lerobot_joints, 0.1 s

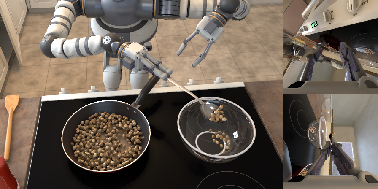R joints 103 7 109 89 -149 -34 140, 534 205 157, 59 81 -6, 4 4 100, 2. L joints 149 91 83 117 -61 -67 11, 400 288 127, 58 -58 -58, 47 81 -34, 56. Torso joints 396. Camera 1236 186 781, -70 -5 -71, -8 100 0
{"right_j1.pos": 103.0, "right_j2.pos": 6.9, "right_j3.pos": 109.4, "right_j4.pos": 89.2, "right_j5.pos": -149.4, "right_j6.pos": -33.7, "right_j7.pos": 139.9, "right_grip.pos": 2, "left_j1.pos": 149.4, "left_j2.pos": 91.2, "left_j3.pos": 83.1, "left_j4.pos": 117.0, "left_j5.pos": -61.0, "left_j6.pos": -66.5, "left_j7.pos": 10.8, "left_grip.pos": 47, "t1.pos": 396.0}

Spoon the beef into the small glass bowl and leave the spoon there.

{"right_j1.pos": 103.3, "right_j2.pos": 4.2, "right_j3.pos": 109.4, "right_j4.pos": 85.9, "right_j5.pos": -149.5, "right_j6.pos": -32.5, "right_j7.pos": 139.6, "right_grip.pos": 0, "left_j1.pos": 149.4, "left_j2.pos": 91.1, "left_j3.pos": 83.1, "left_j4.pos": 117.0, "left_j5.pos": -61.1, "left_j6.pos": -66.6, "left_j7.pos": 10.9, "left_grip.pos": 47, "t1.pos": 396.0}
